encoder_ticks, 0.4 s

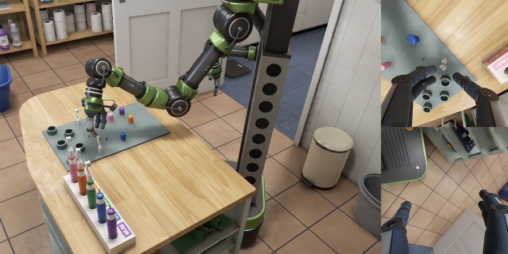R joints -1 -48 138 0 -109 0, 184 -219 760, 36 0 -93, 93 0 36, 126, tips 0 -75 146, 12 74 147, -12 74 147. L joints 26 27 101 -32 -105 -136, 536 495 945, -1 -6 -100, 9 99 -6, 31, tips 0 24 145, 12 -23 147, -12 -23 147. Torso joints 566. Base. Camera 103 1579 1806, 6 -80 -59, -99 -12 6
2042,1500,3623,2050,811,2052,126,0,-75,146,12,74,147,-12,74,147,2342,2360,3192,1688,858,504,31,0,24,145,12,-23,147,-12,-23,147,566,0,0,2048

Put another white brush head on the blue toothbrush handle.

2042,1499,3623,2050,811,2052,126,0,-75,146,12,74,147,-12,74,147,2340,2349,3188,1690,868,513,31,0,24,146,12,-23,147,-12,-23,147,566,0,0,2048
